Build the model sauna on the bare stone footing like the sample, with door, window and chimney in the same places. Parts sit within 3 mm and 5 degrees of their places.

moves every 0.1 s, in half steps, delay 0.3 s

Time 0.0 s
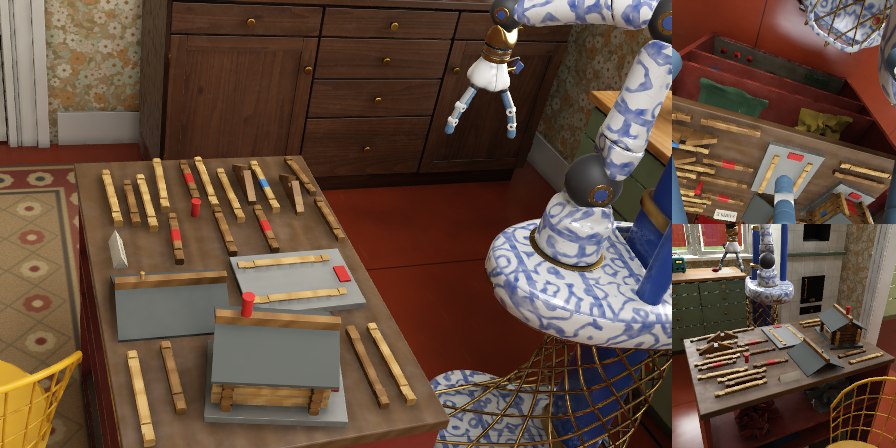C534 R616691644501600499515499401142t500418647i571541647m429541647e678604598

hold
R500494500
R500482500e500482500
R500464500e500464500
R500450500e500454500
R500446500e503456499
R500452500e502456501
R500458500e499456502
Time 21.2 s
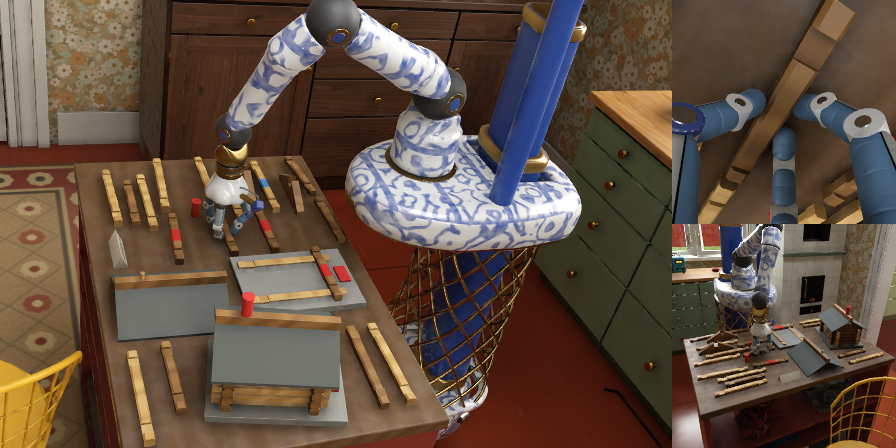C534 R488761607501600500406501466023t500477647i512508648m483510646e526628594

Ri496495497m501497499
Ri497494498m500496500
hold
hold
Ri495495497m504497498
hold
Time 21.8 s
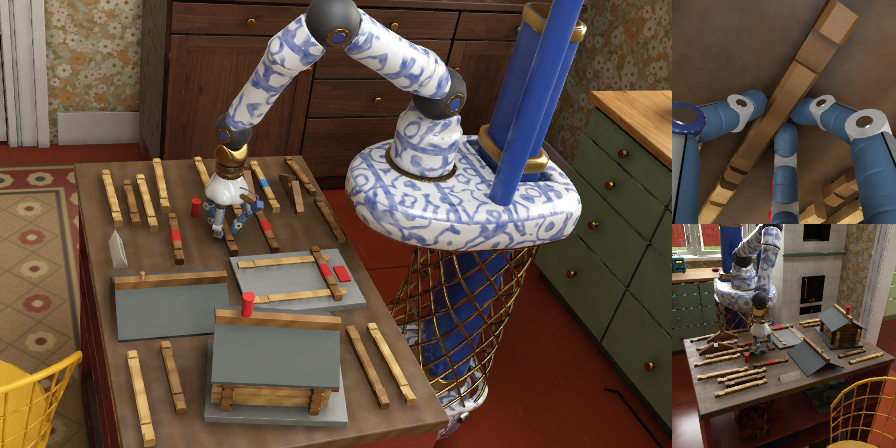C534 R488761607501600500406501466016t500478646i510508645m489508645e526628594

R498500499
hold
R500500500
hold
hold
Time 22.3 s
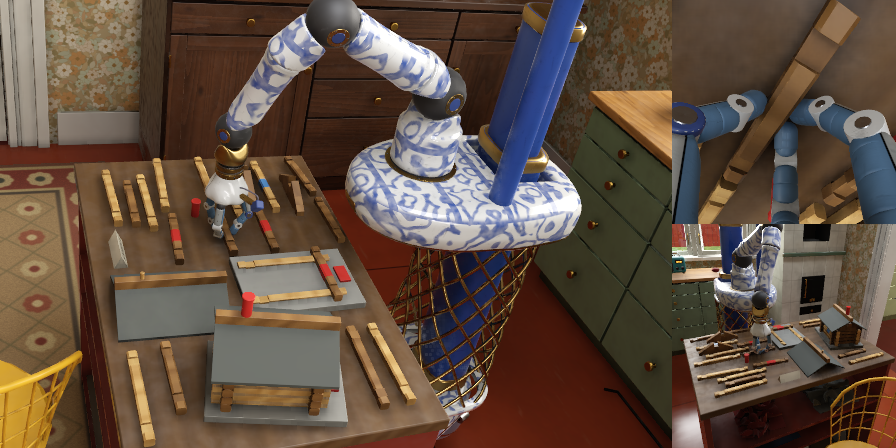C534 R488761607501600500406501466015t500478646i509508645m490508645e526628593

R501486498t500506498i498495498m501497499
R501470496m500497499
R507458486t500505498i499496498
R515454471
R528456440501500498500m501498499
R541460415501500496500
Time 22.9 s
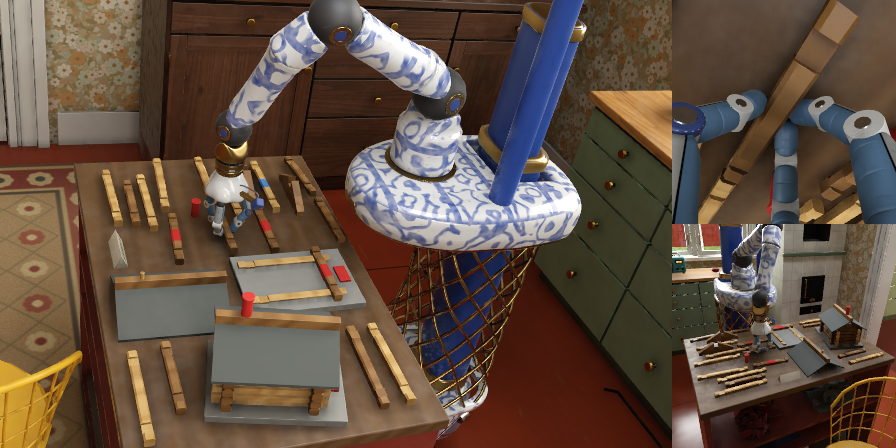C534 R488758607500600500406501467015t500478646i509508645m490508645e528626593

R551474393502500494500i499497499m500498499e569490431
R554490386502500494500
R553502389504500495500
R549510401502500494500
R540516419
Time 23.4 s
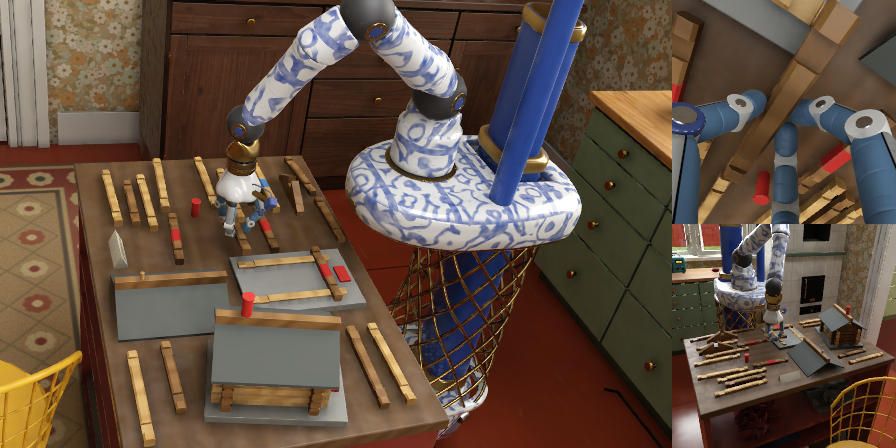C534 R497748590502600501406503467016t500478646i509508645m490508644e542619583

R529522438501500498500
R517526466501500498500
R505528485m500498500
R501518498
R500506500
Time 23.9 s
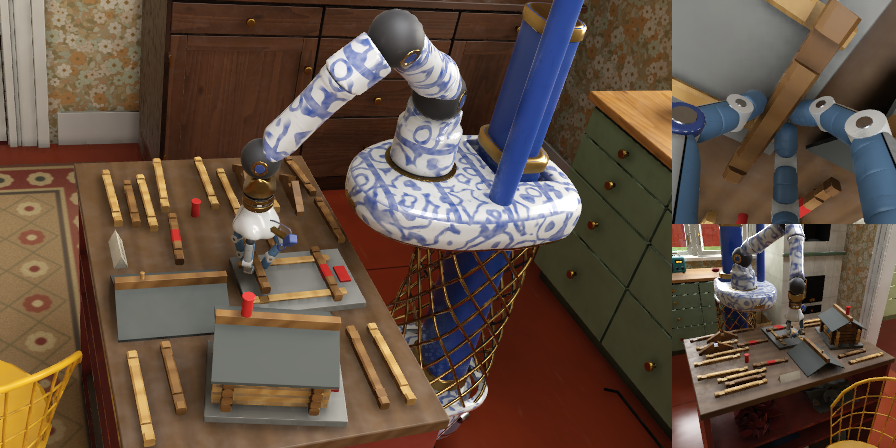C534 R508751567506600504406507467016t500478646i509508645m489508644e553624570

hold
hold
R500504500501498498500
R500506500503498497500
R500506500
